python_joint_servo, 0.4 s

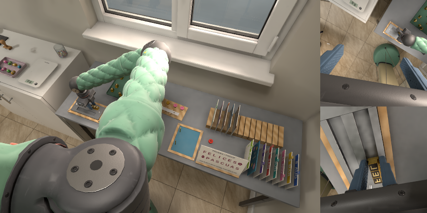R joints 70 6 -117 84 70 -61 16, 632 164 791, 0 0 -100, 95 -31 0, 23. L joints 114 69 -100 112 102 -98 44, 678 425 1415, 0 0 -100, 0 -100 0, 110. Torso joints 914. Base. Camera 46 -337 1783, 51 7 -85, 7 -100 -4
right.servo_j([1.217, 0.107, -2.036, 1.464, 1.223, -1.060, 0.275])
right.gripper.move(0.023)
left.servo_j([1.997, 1.200, -1.751, 1.961, 1.788, -1.711, 0.763])
left.gripper.move(0.110)
torso.move(0.914)
base.move(0.000, 0.000, 0.000)

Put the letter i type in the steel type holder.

right.servo_j([1.264, 0.125, -2.023, 1.526, 1.244, -1.089, 0.296])
left.servo_j([1.996, 1.200, -1.751, 1.962, 1.788, -1.710, 0.763])
